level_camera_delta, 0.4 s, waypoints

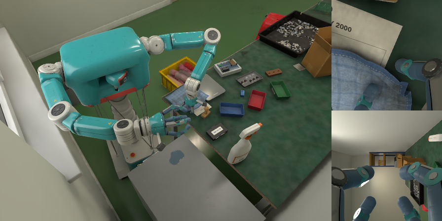R 36 604 435, 98 -1 22, -15 70 70, 44, tips 0 -29 123, 28 0 123, 0 29 123, -28 0 123. L 97 1033 814, -2 100 1, 17 1 -98, 33, tips 0 23 123, 96 0 109, 0 -23 123, -94 0 110. Camera 1756, -4 79 62, 100 5 0

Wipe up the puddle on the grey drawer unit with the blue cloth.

R500500500500500500501i500500500m500500500r500500500 L499505500500500500475t500488495i496500504m500518492r501500501
